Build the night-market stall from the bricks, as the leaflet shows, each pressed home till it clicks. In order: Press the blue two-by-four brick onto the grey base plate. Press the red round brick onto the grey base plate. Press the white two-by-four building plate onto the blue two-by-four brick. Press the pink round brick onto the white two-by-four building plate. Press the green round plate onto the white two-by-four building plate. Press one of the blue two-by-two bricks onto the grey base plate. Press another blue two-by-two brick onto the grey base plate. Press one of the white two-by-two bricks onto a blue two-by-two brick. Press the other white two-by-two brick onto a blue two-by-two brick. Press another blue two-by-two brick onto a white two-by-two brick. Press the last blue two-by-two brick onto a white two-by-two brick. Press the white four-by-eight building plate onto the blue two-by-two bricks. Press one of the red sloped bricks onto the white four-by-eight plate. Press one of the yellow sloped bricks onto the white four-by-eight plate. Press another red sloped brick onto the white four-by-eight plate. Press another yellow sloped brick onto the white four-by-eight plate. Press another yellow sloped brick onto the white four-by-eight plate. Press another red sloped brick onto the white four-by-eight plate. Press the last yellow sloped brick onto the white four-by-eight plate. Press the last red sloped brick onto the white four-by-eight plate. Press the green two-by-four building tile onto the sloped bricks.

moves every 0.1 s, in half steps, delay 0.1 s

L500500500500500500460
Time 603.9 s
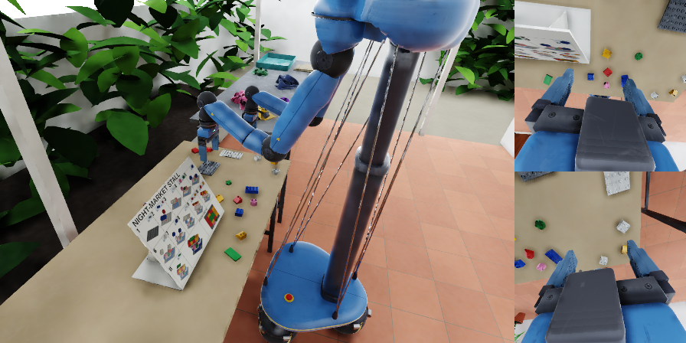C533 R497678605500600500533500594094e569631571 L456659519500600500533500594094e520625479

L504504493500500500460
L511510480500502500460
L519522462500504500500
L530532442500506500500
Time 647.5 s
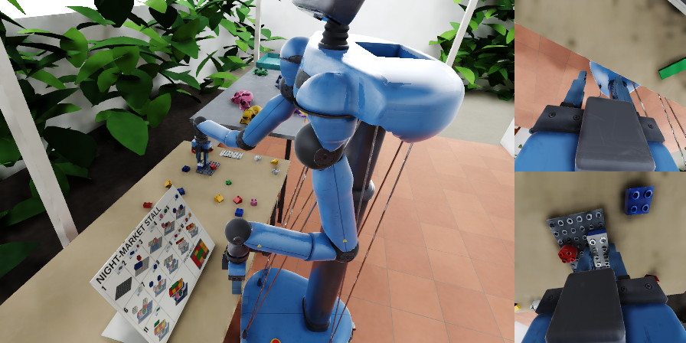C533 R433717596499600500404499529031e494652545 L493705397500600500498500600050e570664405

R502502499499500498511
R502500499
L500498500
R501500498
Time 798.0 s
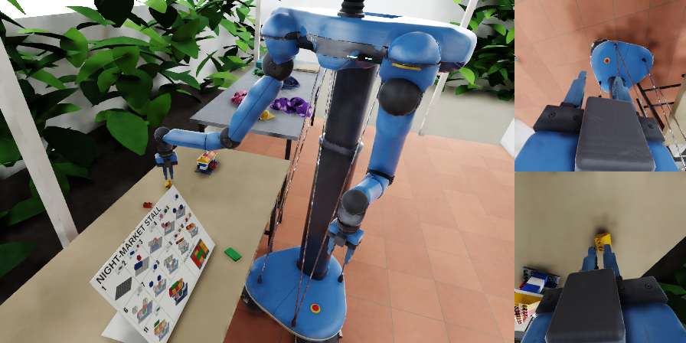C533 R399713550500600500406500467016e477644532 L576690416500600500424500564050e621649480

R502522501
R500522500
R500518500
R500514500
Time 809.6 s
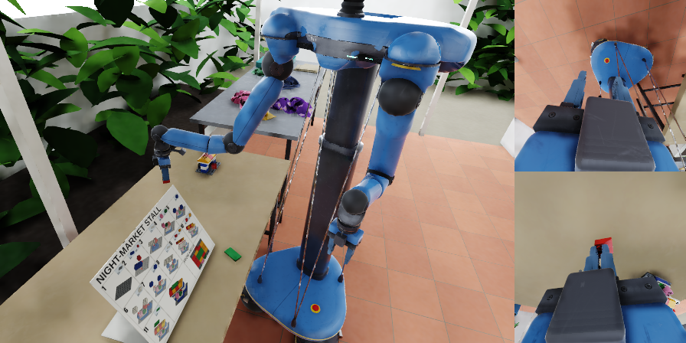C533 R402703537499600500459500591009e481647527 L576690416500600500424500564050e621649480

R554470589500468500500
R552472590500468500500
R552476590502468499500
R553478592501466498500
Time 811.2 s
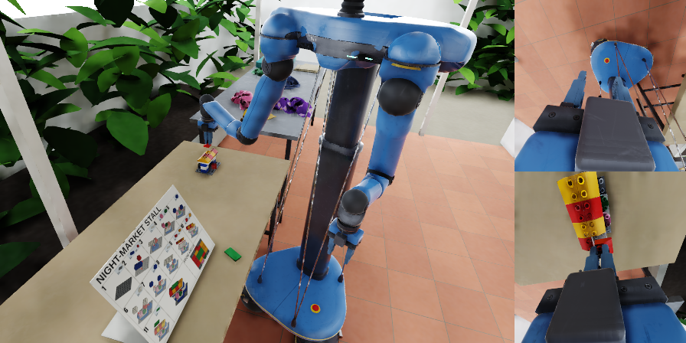C533 R441692607499600500404500530009e494647549 L576690416500600500424500564050e621649480

hold
R500502500
R500500500
hold
R502502499
R503510497
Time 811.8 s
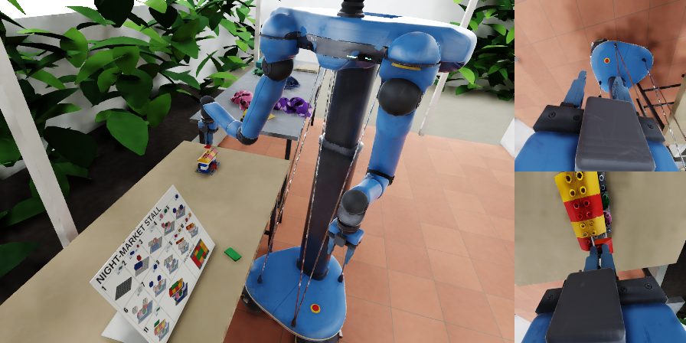C533 R441694608500600500404500529009e495648550 L576690416500600500424500564050e621649480

R507518496500498500500
R505520497
R501520498
R501512498
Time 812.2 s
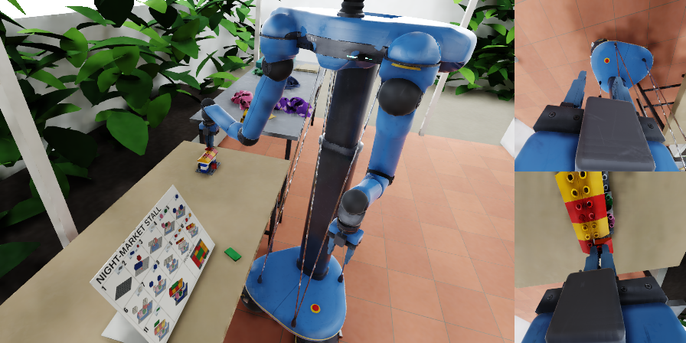C533 R442698607500600500404500528009e496648548 L576690416500600500424500564050e621649480

R503506495
R503506495
R501508498500500500510
R500504500500500500507
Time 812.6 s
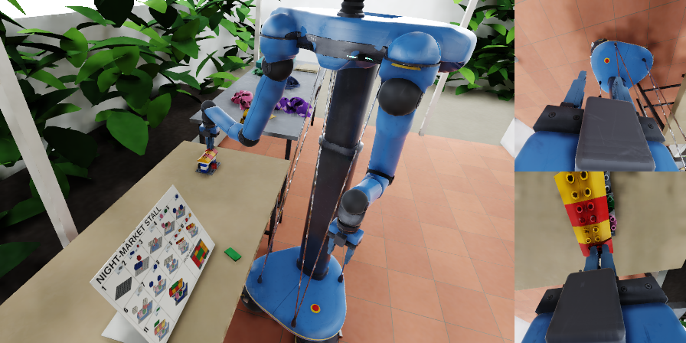C533 R443700607500600500404499528009e497649548 L576690416500600500424500564050e621649480

R500502500
hold
hold
R500496500
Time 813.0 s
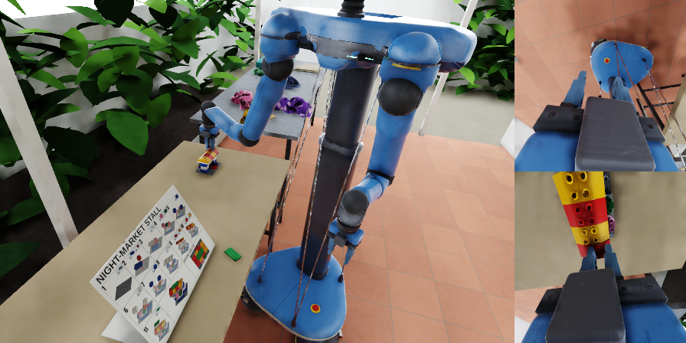C533 R443700607500600500404499528019e497649548 L576690416500600500424500564050e621649480

R500490500
R498486501
R496488501
R486492504
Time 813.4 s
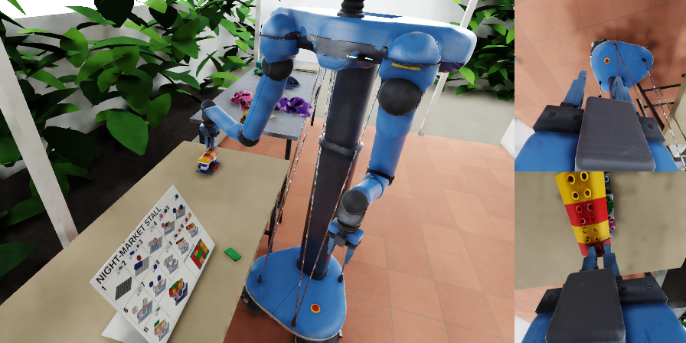C533 R443699607500600500404500528016e496649548 L576690416500600500424500564050e621649480

R479498507
R483506506
R494512502
R500520500
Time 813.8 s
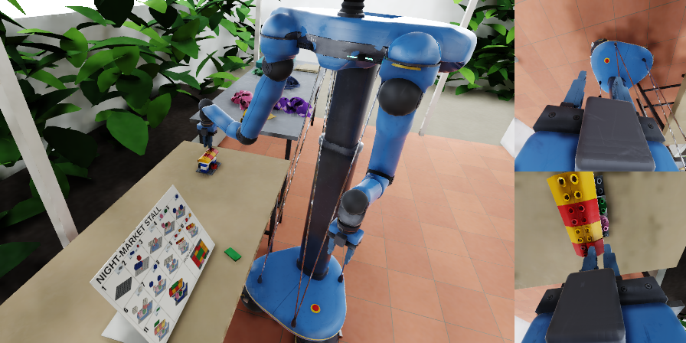C533 R439698608500600500404500528016e494647550 L576690416500600500424500564050e621649480

R502524499
R502520499
R502520499498500499500
R500520500498500499500
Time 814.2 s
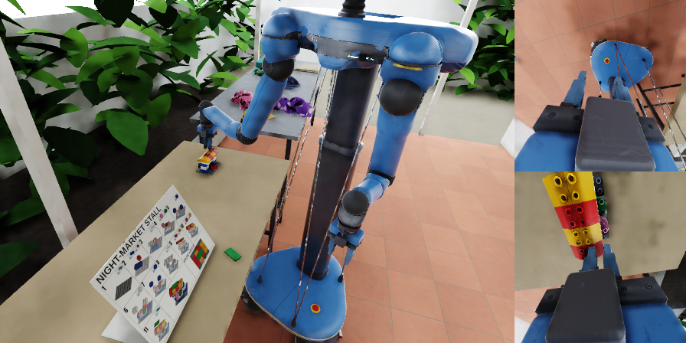C533 R439700608499600501404499528015e494647550 L576691416500600500424500564050e621649480

hold
R502516499
R502504499
R501492498
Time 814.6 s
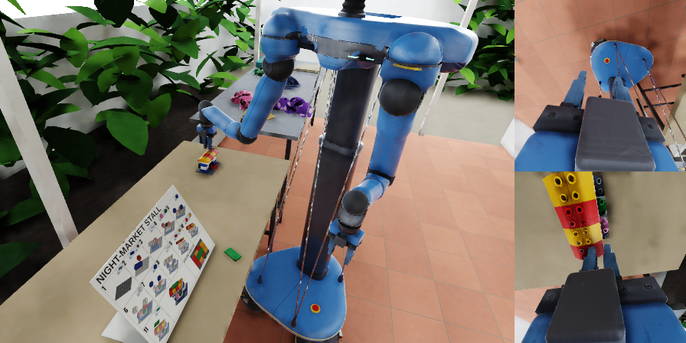C533 R439700608500600500404500528016e493647550 L576691416500600500424500564050e621649480

R502478491500498500500
R502470477501494502533
R506476445501490502500
R511484416500486500500
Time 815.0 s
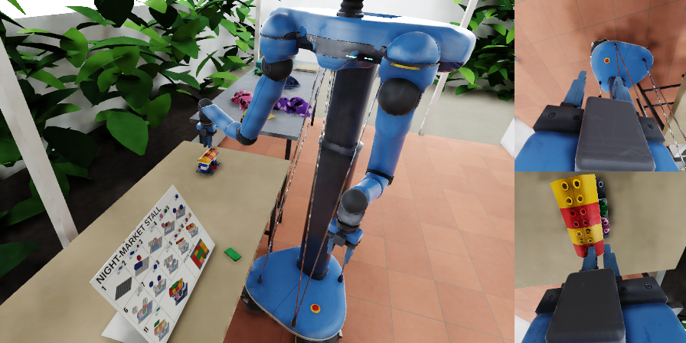C533 R439697605500600500404500526016e495648548 L575690416500600500424500564050e621649480

R512494402500484500500
R511500398500482500500
R510502396499482498500
R510504396498482499500
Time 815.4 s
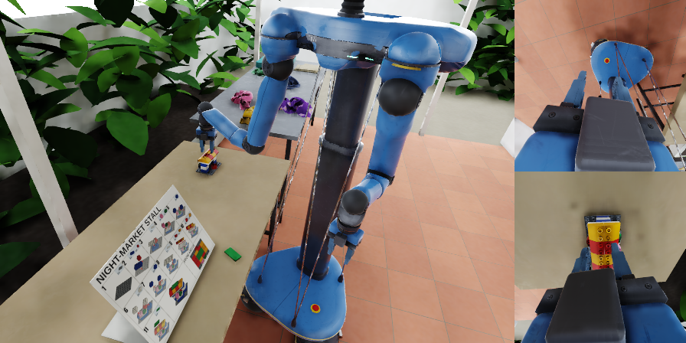C533 R442695588499600500401499516040e503653535 L576690416500600500424500564050e621649479

R512504396498482501500
R512502396498482501500
R512502396498482501500
R510504396498482501500
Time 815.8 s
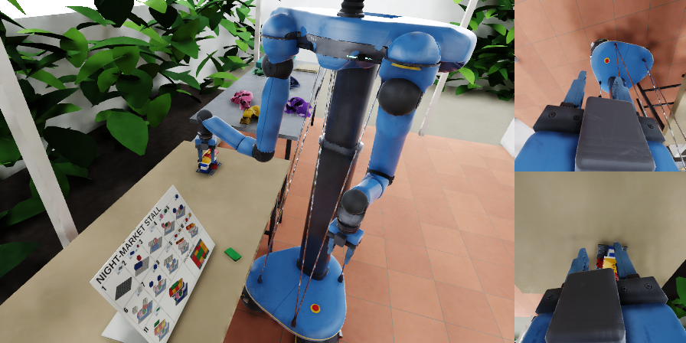C533 R445695562500600500400500501049e514655525 L576690416500600500424500564050e621649480

R510504396500482500500
R510504396500482500500
R510504396498482501500
R512502396498482501500
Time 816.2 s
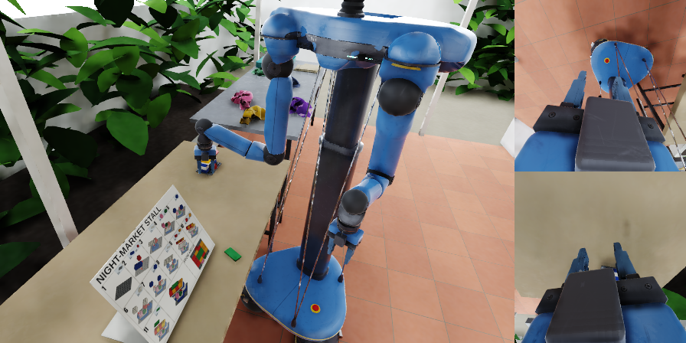C533 R448696539500600501401500487049e524655521 L576690416500600500424500564050e621649480

R514502397498482499500
R519504398498482499500
R525504398498482501500
R530502399498482501500
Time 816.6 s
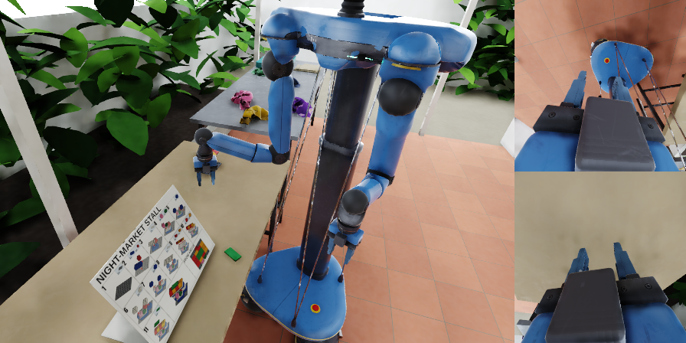C533 R452696516500600501404500473049e529655523 L576690416500600500424500564050e621649480

R536502402498482501500
R541504403498482499500
R543504404498482499500
R546502405498482501500
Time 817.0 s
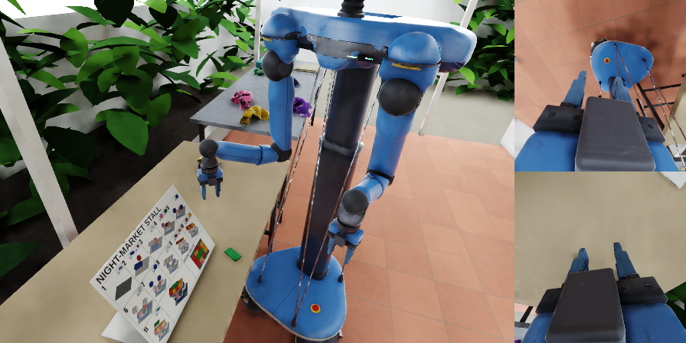C533 R460697494500600501408500460049e530654528 L576690416500600500424500564050e621649480

R546502405498482501500
R546504405498482499500
R548504405498482499500
R548504405498482499500
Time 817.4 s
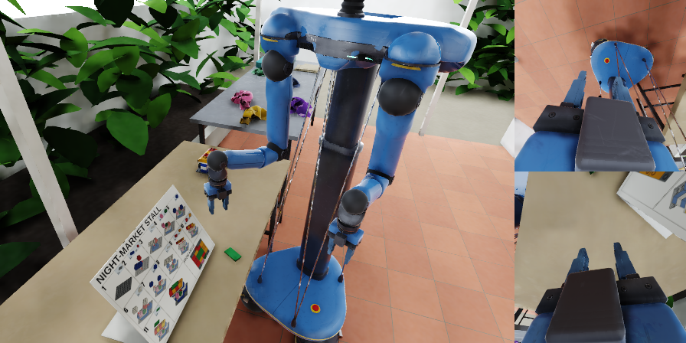C533 R470698474499600501415500448049e526655529 L576690416500600500424500564050e621649480

R547506403498482499500
R544512406498482499500
R540530417499482498500
R534550431500484500500
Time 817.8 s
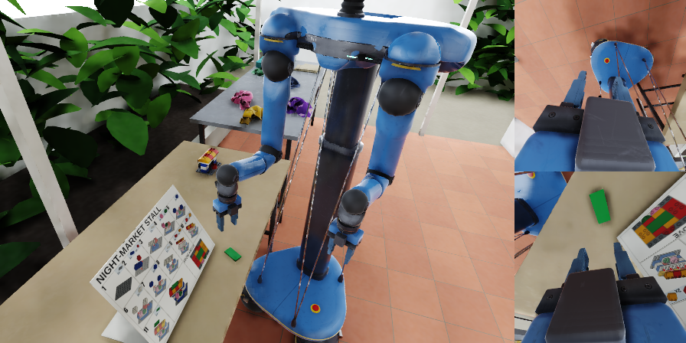C533 R481699454500600500423500436049e519655522 L576690416500600500424500564050e621649480

R521558455498486501500
R511554479498490499500
R502538491498494499500
R499524496
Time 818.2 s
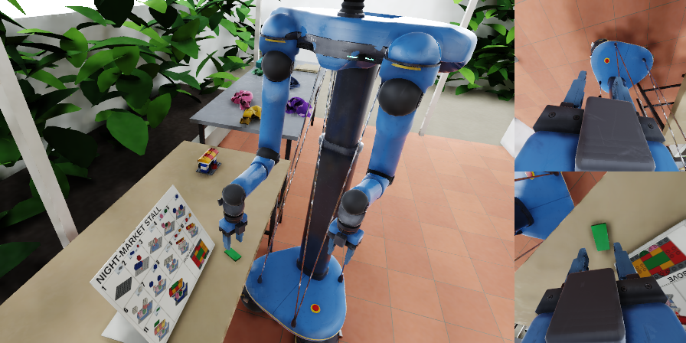C533 R486711443500600500430500428049e517655517 L576690416500600500424500564050e621649480

R499512498
hold
hold
R501518502
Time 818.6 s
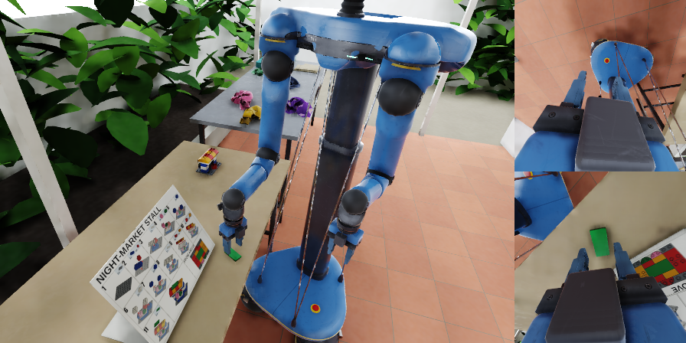C533 R486714443500600500431500428049e517655517 L576690416500600500424500564050e621649480

R499536502
R498538501
R499530498
R500518500
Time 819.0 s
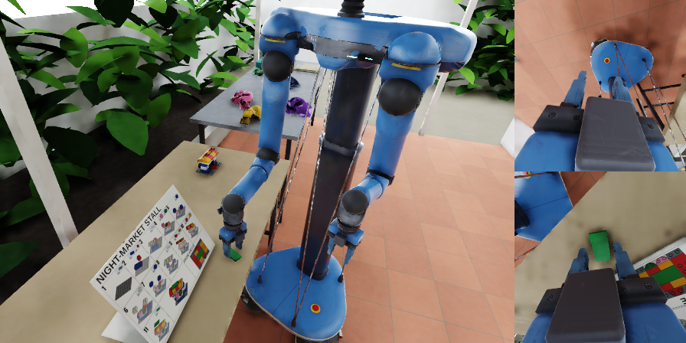C533 R486720443500600500431500428049e517655517 L576690416500600500424500564050e621649480

R500510500
R500504500
hold
R501500502500500500460
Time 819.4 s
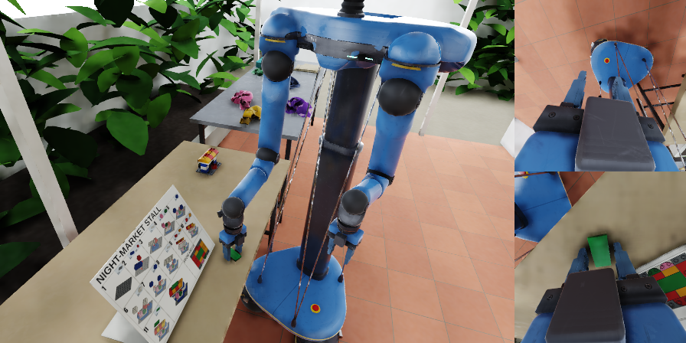C533 R486723443500600500431500428049e517655516 L576690416500600500424500564050e621649480

R501500502500500500460
R500500500500500500460
R500500500500500500460
R500500500500500500469
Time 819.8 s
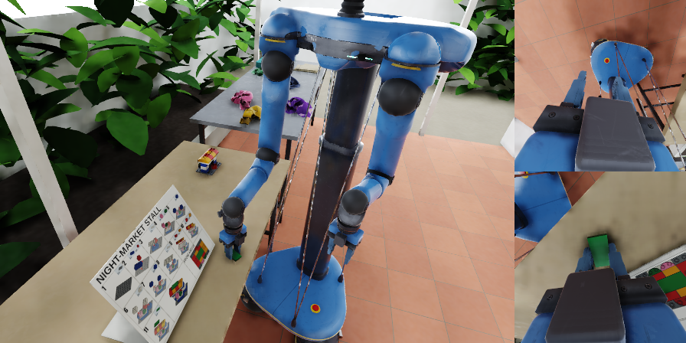C533 R486723443500600500431500428031e517655516 L576690416500600500424500564050e621649480

hold
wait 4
R500482500500502500500
R497460505500506500500
R489440521500512500500
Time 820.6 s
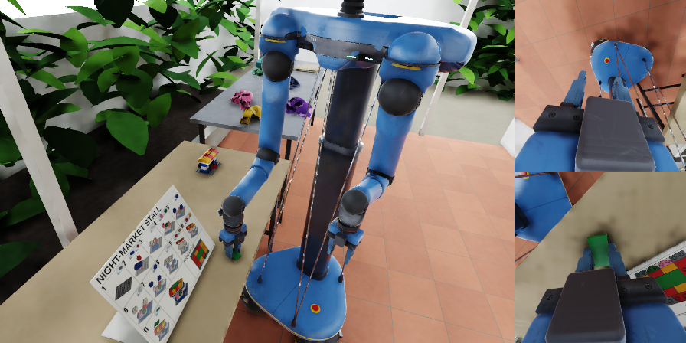C533 R486721443500600499430500429031e517655517 L576690416500600500424500564050e621649480

R480428540500516500500
R467440562500518500500
R455460582502520499500
R451478591502520499500
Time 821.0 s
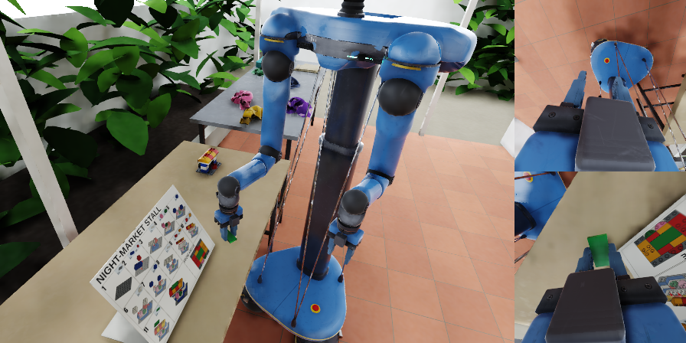C533 R480707454500600499422499438031e519655522 L576690416500600500424500564050e621649480

R451488596502520501500
R449490596502520501500
R449490596501520502500
R449490596501520502500
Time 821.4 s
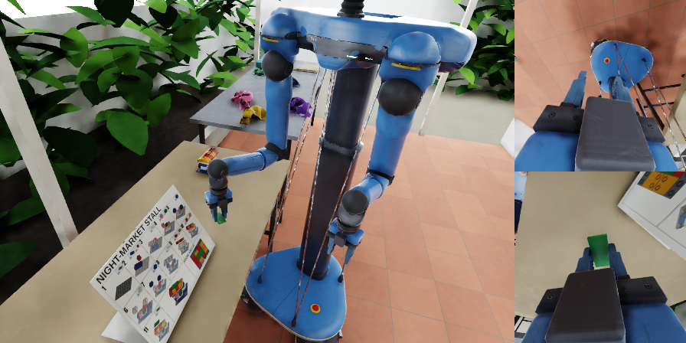C533 R469704475500600499413500451031e526655529 L576690416500600500424500564050e621649480

R449490596502520501500
R451490596502520501500
R453492597502520499500
R456492600502520499500
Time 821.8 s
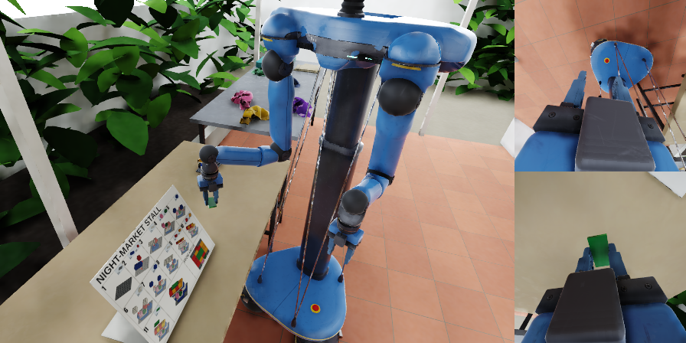C533 R458702496500600499406500465031e531654528 L576690416500600500424500564050e621649480

R463490603502520501500
R472490607502520501500
R476490607502520501500
R483490608502520499500
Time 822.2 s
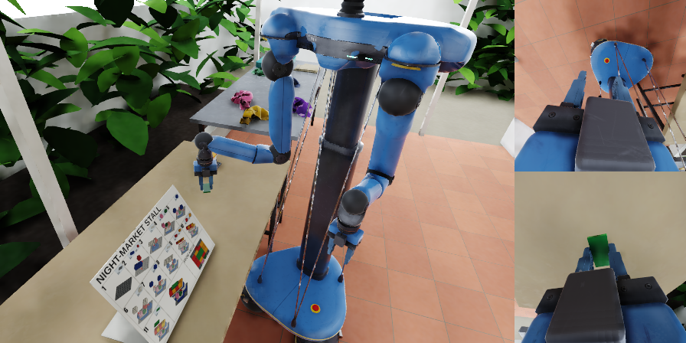C533 R450700518500600498402500480031e530655523 L576690416500600500424500564050e621649480

R487490609502520499500
R488490611502520499500
R487490609504522499500
R489490608504522499500
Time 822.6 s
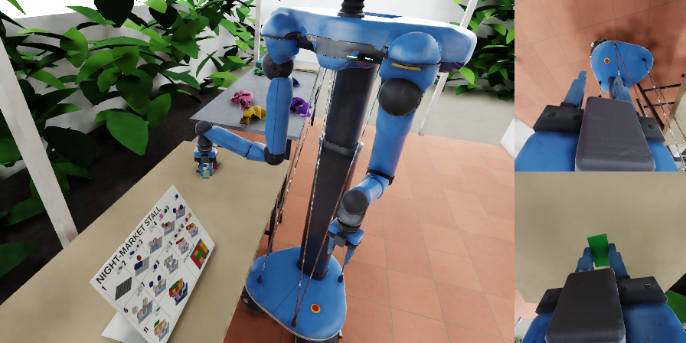C533 R447697542500600498400500495031e524655521 L576690416500600500424500564050e621649480

R489490610502520499500
R488490611502520499500
R487490609502520499500
R488490606502520499500
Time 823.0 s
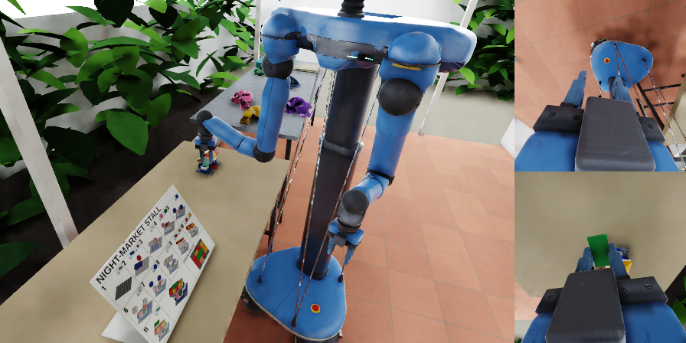C533 R445695563500600499400500509031e513655526 L576690416500600500424500564050e621649480

R490492604502518499500
R491496591502516501500
R491500577502514501500
R495506559502512499500
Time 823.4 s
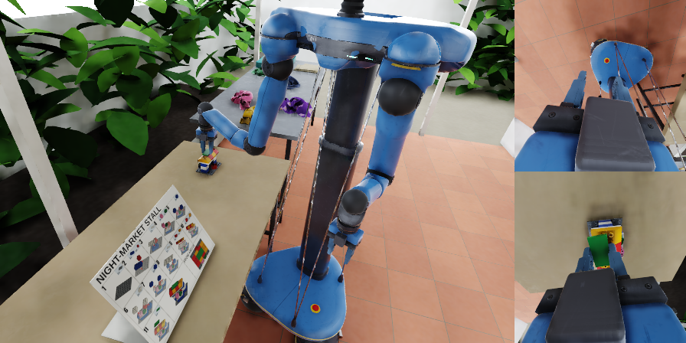C533 R442694586500600499403500524031e503653536 L576690416500600500424500564050e621649480

R497510544500508500500
R496514526
R498514509
hold
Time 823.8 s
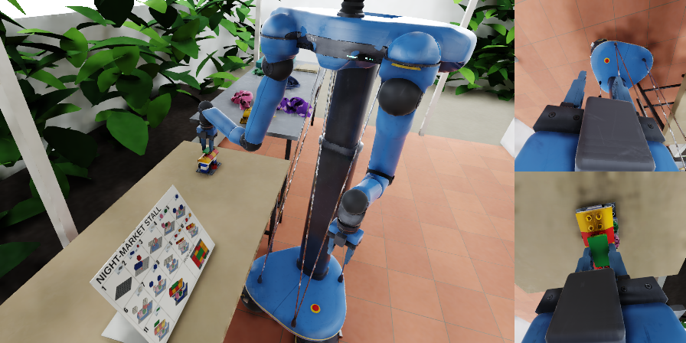C533 R441697595500600499404500529031e499651541 L576690416500600500424500564050e621649480

hold
hold
hold
R502508499500504500500
R504516499500506500500
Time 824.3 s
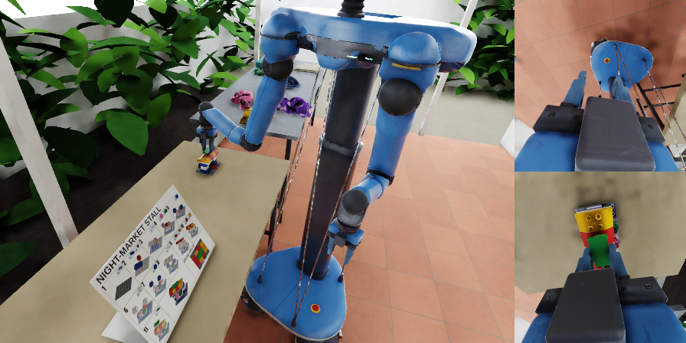C533 R441697595500600499404500529031e499651541 L576690416500600500424500564050e621649480

R504514499
R502512499
R499520498
R499528498
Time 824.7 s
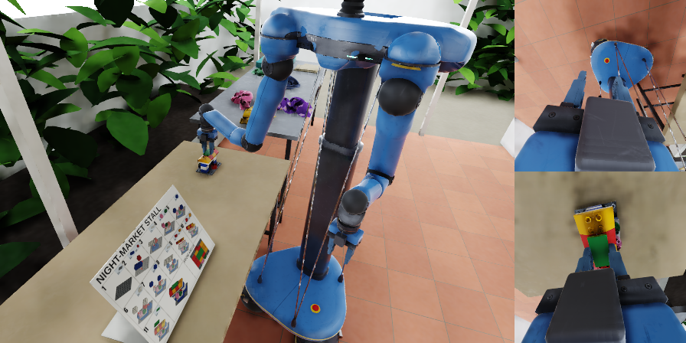C533 R442700594500600499405500531031e500651541 L576690416500600500424500564050e621649480

R499530498
R499526498499500498500
hold
hold
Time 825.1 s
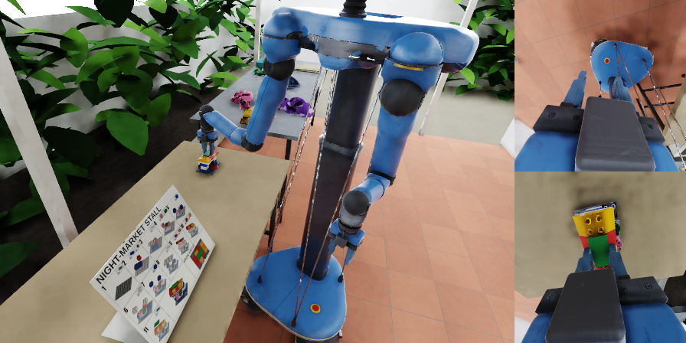C533 R442701594499600500405499531031e500651541 L576691416500600500424500564050e621649480

R501512498
R501502498499500498511
hold
R499500498
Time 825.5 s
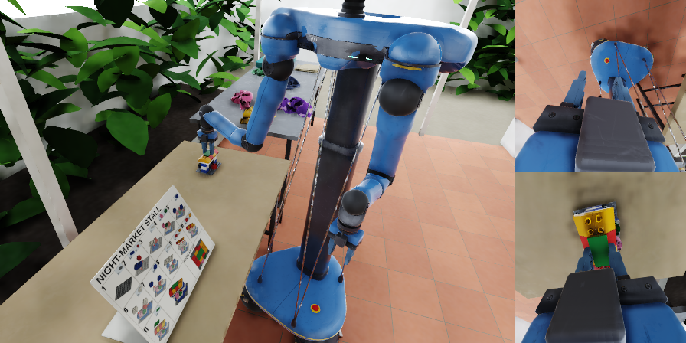C533 R442701594499600500405499531031e500652540 L576690416500600500424500564050e621649480

R502498499
R502494499
R499484496500504500500
R496474491502510501500
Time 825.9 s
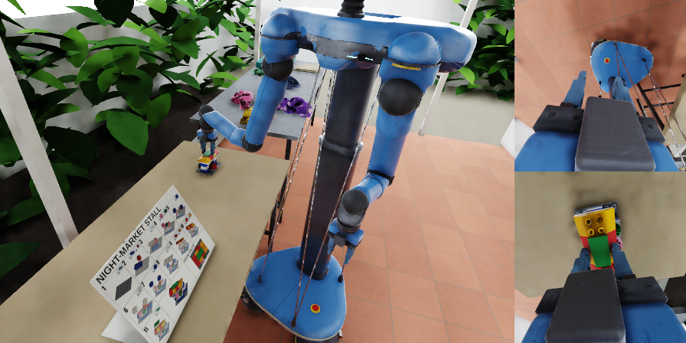C533 R442701594500600500405500531042e500651540 L576690416500600500424500564050e621649480

R488476470509530504500
R481484445516552504504
R476494424517564502500
R472504408516566498500
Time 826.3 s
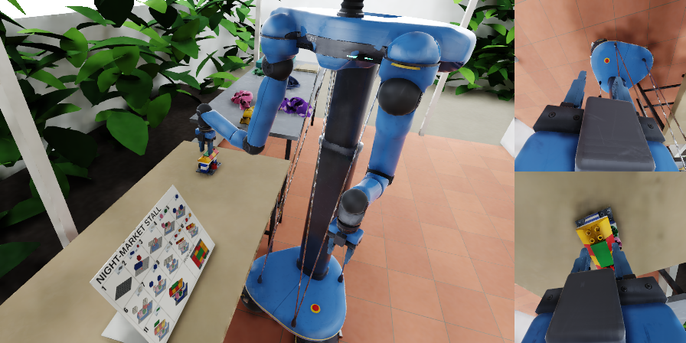C533 R440696588498600507415495552042e503653535 L576690416500600500424500564050e621649480

R470516400514568492500
R469524397512568491500
R468524395508566490500
R470524392505566488500
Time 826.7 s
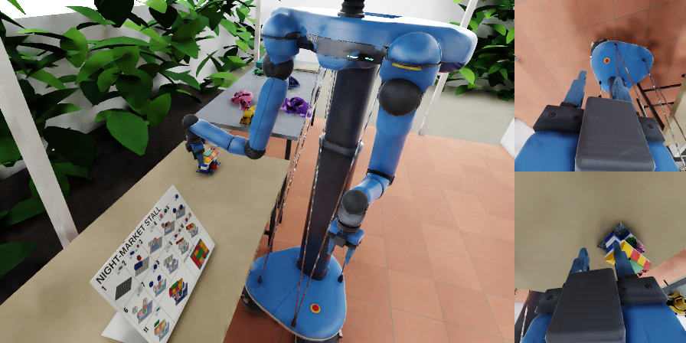C533 R433699566509598518451489586046e502653529 L576690416500600500424500564050e621649480

R467522391505566486500
R467522389502566485500
R467520389498566486500
R469518388496566485500
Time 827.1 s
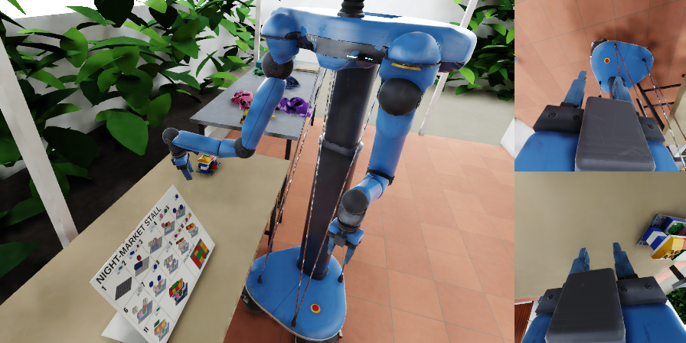C533 R427704541527595513497487599046e490650525 L576690416500600500424500564050e621649480

R474510391492566484500
R479502396486568485500
R490492399481570484500
R504484406479570485500
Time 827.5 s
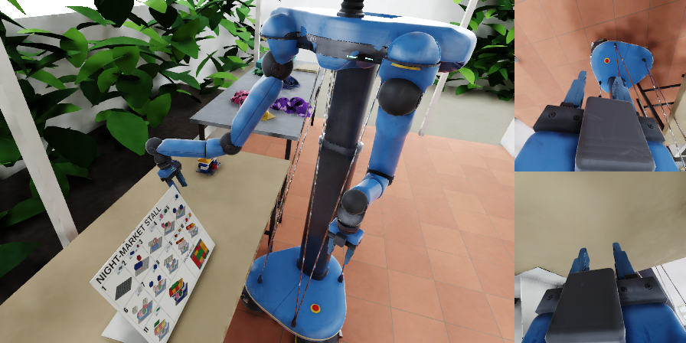C533 R421707517540591492545488589046e477645522 L576690416500600500424500564050e621649480

R520476412477568483500
R536468416473566482500
R548460421476566477500
R553454424482564472500
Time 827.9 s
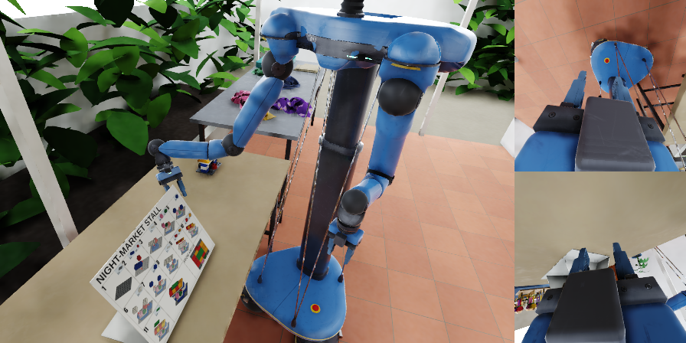C533 R426702497539582458582491557046e483647522 L576690416500600500424500564050e621649480

R551452425485564467500
R549452425484564463500
R545452428480562464500
R541454434479558468500
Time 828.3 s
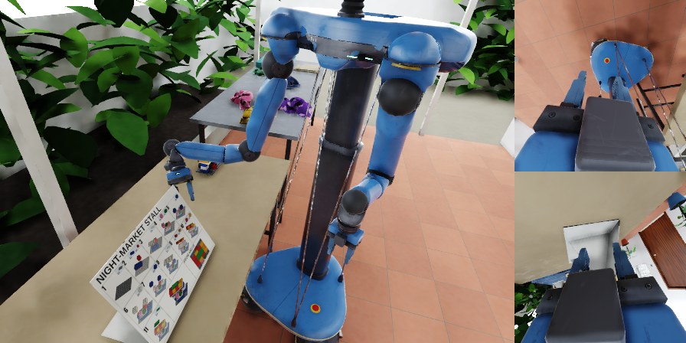C533 R437693480530568433595473514046e500653522 L576690416500600500424500564050e621649480

R533460446481550474500
R526468458482540480500
R515478471486528487500
R508488483492518494500
